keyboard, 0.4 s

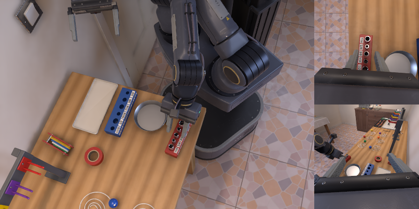R -261 704 536, 9 34 -94, -99 -8 -12, 110. L -52 938 317, -20 87 -44, -90 0 43, 40. Camera 1013, -11 91 40, 99 12 0

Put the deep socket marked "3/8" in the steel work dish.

L> a3 f22 s5
